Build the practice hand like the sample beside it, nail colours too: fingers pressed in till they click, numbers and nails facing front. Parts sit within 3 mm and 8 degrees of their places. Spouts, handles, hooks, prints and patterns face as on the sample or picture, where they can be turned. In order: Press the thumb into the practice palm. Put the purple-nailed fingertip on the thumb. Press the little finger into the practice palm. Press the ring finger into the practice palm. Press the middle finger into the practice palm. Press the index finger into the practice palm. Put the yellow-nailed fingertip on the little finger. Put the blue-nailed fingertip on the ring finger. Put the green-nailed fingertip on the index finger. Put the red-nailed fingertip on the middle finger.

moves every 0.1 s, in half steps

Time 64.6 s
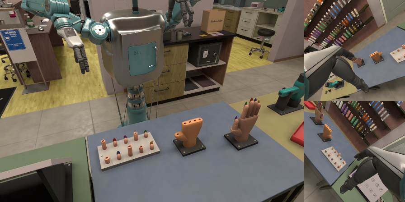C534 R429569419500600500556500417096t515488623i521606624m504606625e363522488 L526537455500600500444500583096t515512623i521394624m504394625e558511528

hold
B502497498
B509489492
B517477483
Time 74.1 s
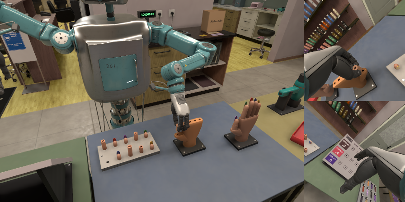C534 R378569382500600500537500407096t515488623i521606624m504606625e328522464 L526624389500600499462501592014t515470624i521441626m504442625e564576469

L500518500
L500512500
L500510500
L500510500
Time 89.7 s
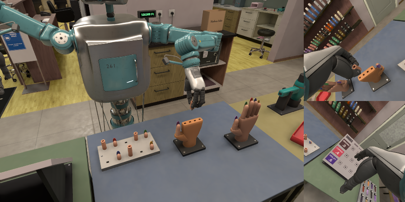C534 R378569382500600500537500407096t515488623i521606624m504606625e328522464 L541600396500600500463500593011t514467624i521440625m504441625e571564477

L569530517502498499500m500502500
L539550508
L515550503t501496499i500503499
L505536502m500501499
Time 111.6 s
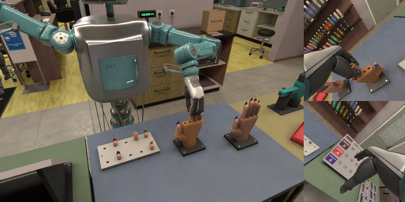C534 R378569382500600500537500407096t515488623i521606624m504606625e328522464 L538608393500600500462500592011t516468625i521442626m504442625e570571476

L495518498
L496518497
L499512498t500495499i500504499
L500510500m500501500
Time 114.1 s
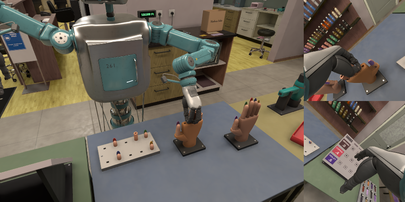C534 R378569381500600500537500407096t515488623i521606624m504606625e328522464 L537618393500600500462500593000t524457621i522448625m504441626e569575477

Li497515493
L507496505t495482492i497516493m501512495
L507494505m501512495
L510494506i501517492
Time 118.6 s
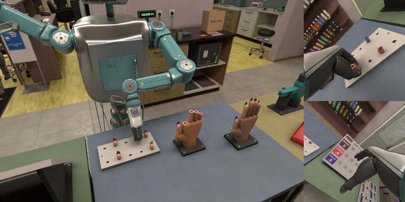C534 R378569382500600500537500407096t515488623i521606624m504606625e328522464 L480648400499600501463499593015t516469624i521439626m504439626e538592453

Lt500496500i500506500m500506500
Lt499500500i500501499m500506499
Lt500497499i500504499m500502499
Lt500492498i500506498
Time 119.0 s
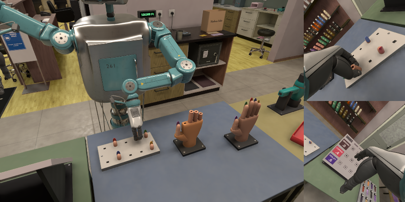C534 R378569382500600500537500407096t515488623i521606624m504606625e328522464 L480648400499600500463499593012t515469625i521441626m504443626e538592453

Lt500493498i500504499
L501492502t500494499
L500478500t500495499
L508456498
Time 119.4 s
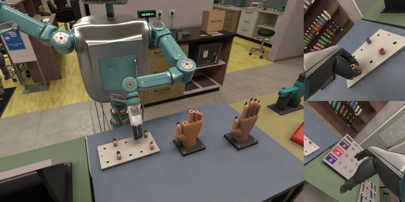C534 R378569382500600500537500407096t515488623i521606624m504606625e328522464 L480645400499600500463499593012t515468625i521441626m504442626e538592453

L521436497e522462495
L542424493e538452502
L562422489e549452514
L577424487500498500500m500502499e556452524
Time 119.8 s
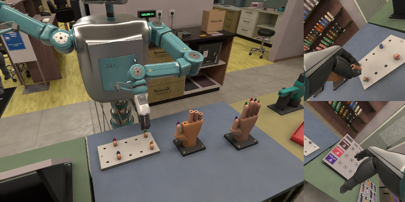C534 R378569382500600500537500407096t515488623i521606624m504606625e328522464 L491629399499600500463499593012t515468625i521441626m504442626e546583454

L584428486i499504499
L584428486
L583428484499500498500t501494498
L584428483i500505498
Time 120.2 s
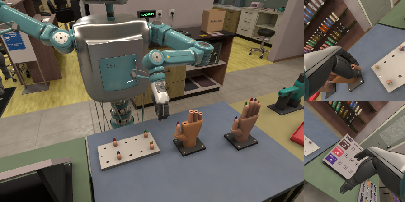C534 R378569382500600500537500407096t515488623i521606624m504606625e328522464 L509613395500600500462500593012t515468624i521441626m504442626e558573461

L585430485
L588438486
L590452485500498500500m501502499e534470536
L576484485t501493499e526484531
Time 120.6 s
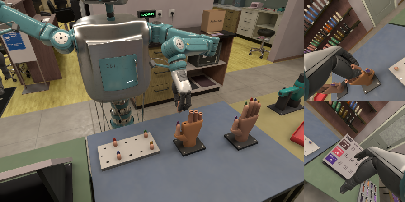C534 R378569382500600500537500407096t515488623i521606624m504606625e328522464 L528601392500600500461500592012t515468624i521442625m504442626e566566469

L547528490
L520548496t501493498
L508542498
L503528501
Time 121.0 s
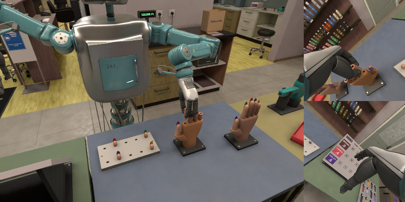C534 R378569382500600500537500407096t515488623i521606624m504606625e328522464 L532609391500600500461500592012t516468624i521441626m504442626e568569472

hold
hold
hold
L498510501
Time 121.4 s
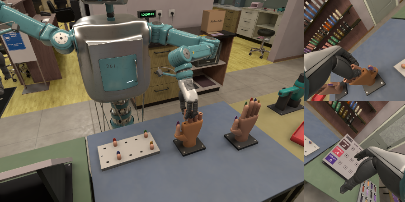C534 R378569382500600500537500407096t515488623i521606624m504606625e328522464 L532610391500600500461500592012t516468624i521441626m504442626e568570473

L498518501
L498518501
L499512498
L499510498
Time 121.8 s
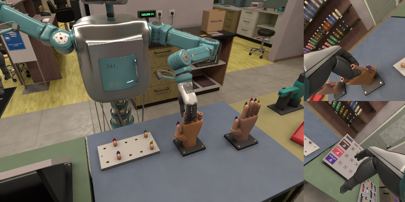C534 R378569382500600500537500407096t515488623i521606624m504606625e328522464 L532614391500600500461500592012t516468624i521441626m504442626e568572473

L500508500
hold
L500502500
hold
hold
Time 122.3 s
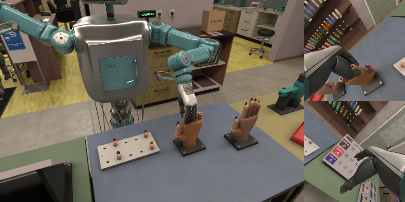C534 R378569382500600500537500407096t515488623i521606624m504606625e328522464 L532615391500600500461500592012t516468624i521441626m504442626e567572473

L501514502t502491497i499506498m500503498
L501526502t502482494i499511496m500506497
L501530502t503474490i499518493m500509496
L500534504t503474489
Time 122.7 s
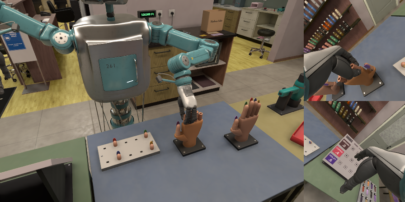C534 R378569382500600500537500407096t515488623i521606624m504606625e328522464 L532617391500600499461501592009t516466624i521442625m504443625e567574473

L500538504
L502540504t502475490i498517492
Lm501510496
L505532504
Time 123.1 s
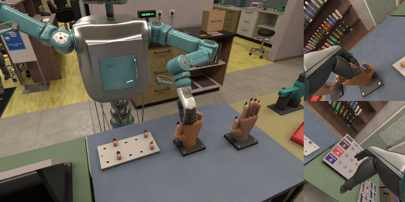C534 R378569382500600500537500407096t515488623i521606624m504606625e328522464 L532619391500600498462502592007t517465623i523445624m503442624e567575474

hold
hold
L502510504
L504494503e500486496
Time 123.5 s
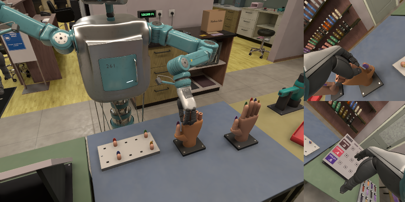C534 R378569382500600500537500407096t515488623i521606624m504606625e328522464 L532619391500600499462501592006t519465623i523445624m503443625e567575473

L503492501
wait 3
L503496501t499482493i498511496m501507497
L503498501t500494498i499504499m500503499
Lt500501500i500499500m500499500
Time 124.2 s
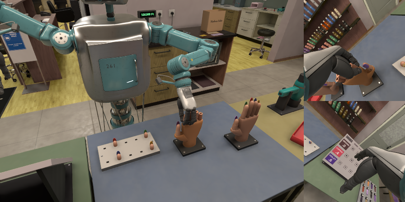C534 R378569382500600500537500407096t515488623i521606624m504606625e328522464 L532618391500600500462500592007t519465624i523444625m503442625e567574473

L503496501t500501500m500499500
L503484501t499501500i500499500m500498500
L503466501t499502500i500498500m500498500
L503440501t499505500i500495500m500494500
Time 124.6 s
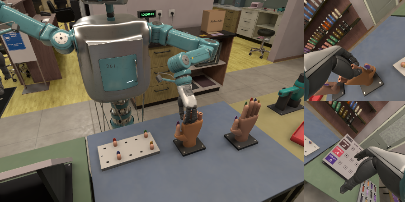C534 R378569382500600500537500407096t515488623i521606624m504606625e328522464 L532615391500600500461500592013t519468624i523441625m503440625e567572473

L497422499t497509500i500490500m501492500
L475424496t497507500i499491500m501493500
L450448493t497503500
L433504491502502499500i499498500
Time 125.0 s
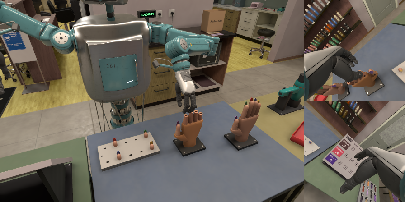C534 R378569382500600500537500407096t515488623i521606624m504606625e328522464 L527600391500600500461500592029t516475624i522432625m504432625e565566468

L428556489e465520462
L430586488e463536466
L432590489498502501500e463544470
L433594491e460550474
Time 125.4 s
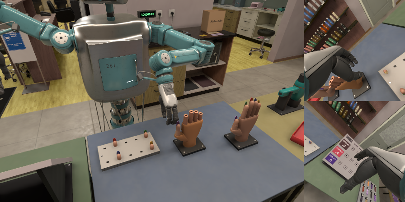C534 R378569382500600500537500407096t515488623i521606624m504606625e328522464 L512615388500600500463500593029t515475624i522431625m504431625e557573461

L439596493e457550476
L448596492
L458596494
L473586497
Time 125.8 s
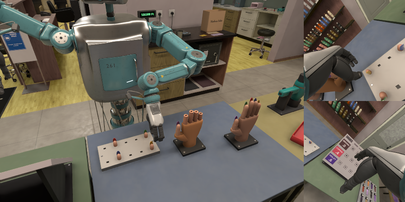C534 R378569382500600500537500407096t515488623i521606624m504606625e328522464 L500636386500600500463500593029t515475624i522431625m504431625e548584456

L486574499
L495554498
L498536501500502500500e496512500
L500518500
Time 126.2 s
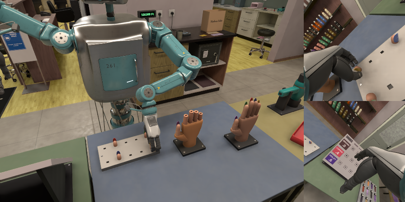C534 R378569382500600500537500407096t515488623i521606624m504606625e328522464 L498649386500600500463500593029t515475624i522431625m504431625e545590457

hold
hold
hold
Lt500498500i499501500m500503500
Lt500496500i499503500m500505500
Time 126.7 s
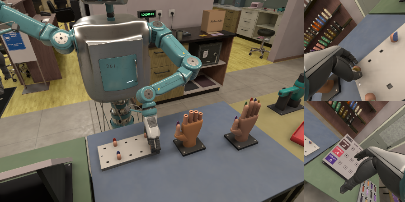C534 R378569382500600500537500407096t515488623i521606624m504606625e328522464 L498649386500600500464500593028t515475624i521431625m504432625e545590457

Lt500496500m500505500
Lt500496500i500504500m500505500
Lt500497500i500504500m500505500
Lt500497500i500504500m500505500
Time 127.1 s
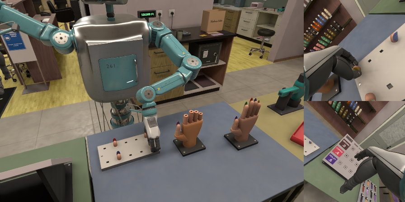C534 R378569382500600500537500407096t515488623i521606624m504606625e328522464 L498649386500600500464500593018t516470624i521436625m504438625e545590457

Lt499497500i500504500m500505500
Lt499501500i500504500m500505500
Li500504500m500506499
Li500504500m500500499
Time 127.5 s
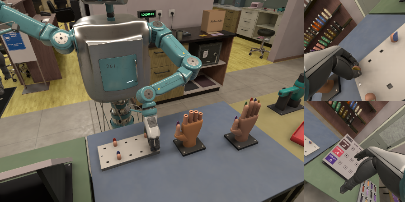C534 R378569382500600500537500407096t515488623i521606624m504606625e328522464 L498649386500600500464500593014t515471624i521441625m504444626e545590457

Li500504500
hold
Lt501495499i500501499m500503500
Lt501494499i500501499
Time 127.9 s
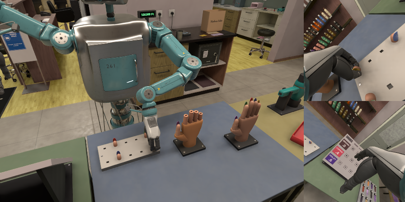C534 R378569382500600500537500407096t515488623i521606624m504606625e328522464 L498649386500600500464500593014t515471624i521443625m504443625e545590457

L500498500
L500484500t500496499i500502499
L500468500i500503499
L505444502
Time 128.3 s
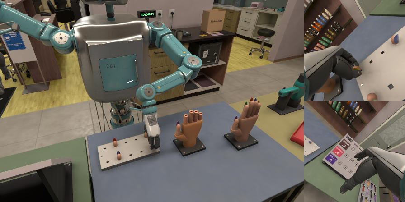C534 R378569382500600500537500407096t515488623i521606624m504606625e328522464 L498646386500600500464500593012t515470624i521442625m504444626e546589456

L511424503
L523410504e526450502
L534404509e533446507
L547404511500498500500e541448516
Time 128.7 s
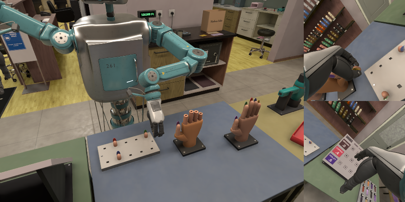C534 R378569382500600500537500407096t515488623i521606624m504606625e328522464 L503627387500600500464500593012t515470624i521442625m504444626e551579457

L558412514e543452524
L567416514t500495499m500502499
L575422516t500496500
L578426517
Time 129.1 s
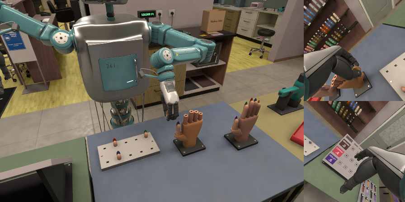C534 R378569382500600500537500407096t515488623i521606624m504606625e328522464 L517609390500600499463501593012t515470624i521442625m504445625e561570464

L580430517502498499500t500496499
L583432518
L585438517500498500500
L588462518e533480552
